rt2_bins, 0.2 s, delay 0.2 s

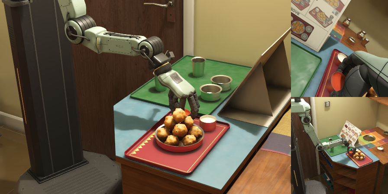R 641 165 36, 0 0 -100, 98 20 0, 52, tips 20 19 149, 30 90 150, 8 89 150, -14 51 67. Camera 1797 -844 861, -72 53 -44, 60 80 -3

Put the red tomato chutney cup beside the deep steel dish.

0 128 128 129 128 128 128 132 128 127 128 128 130 128 128 129 128 128 128 128
